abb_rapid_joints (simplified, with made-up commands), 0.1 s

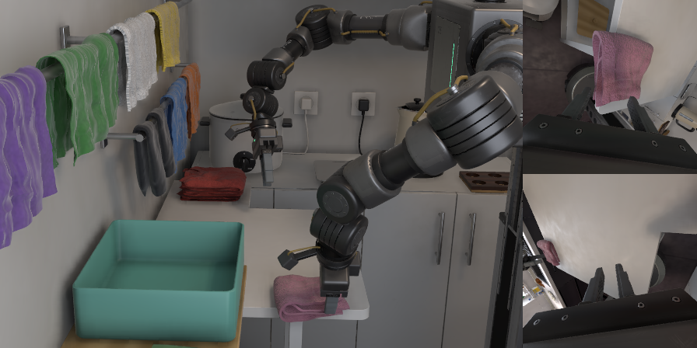R joints 89 38 -117 96 -36 21 -41, 508 -166 96, -11 56 -82, 17 -80 -57, 22. L joints 84 69 -122 109 -34 14 -54, 387 345 48, 0 -56 -83, -1 -83 56, 66. Torso joints 840. Base. Camera 497 1540 645, 2 -95 -30, -100 -2 1
T_ROB_R: MoveAbsJ [89.1,38.1,-117.4,95.7,-36.4,20.6,-40.9], v10, fine, tool0;
T_ROB_R: g_MoveTo 21.6;
T_ROB_L: MoveAbsJ [83.8,69.1,-122.3,109.3,-34.3,13.8,-54.0], v10, fine, tool0;
T_ROB_L: g_MoveTo 66.0;
Set_torso [840.1];
Set_base [0.0,0.0,0.0];

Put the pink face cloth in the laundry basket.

T_ROB_L: MoveAbsJ [80.3,71.6,-122.2,103.8,-29.4,25.0,-59.1], v300, fine, tool0;
T_ROB_L: g_MoveTo 70.0;
Set_base [0.1,0.0,0.0];
